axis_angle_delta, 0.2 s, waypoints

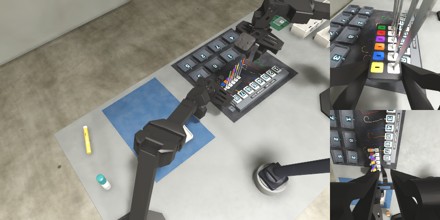R 325 -137 245, 3 5 -100, -97 -25 -5, 20. L 360 -72 74, 20 -70 -69, -97 -25 -2, 45. Camera -84 395 888, 50 -23 -83, -51 -86 -7

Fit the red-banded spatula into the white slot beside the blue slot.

right position: -1.3 -2.0 0.7; rotation: 0.84 0.11 0.53 0.1; gripper: 2.0
left position: 0.4 2.8 -0.1; rotation: -0.03 -0.11 0.99 2.5; gripper: 3.4
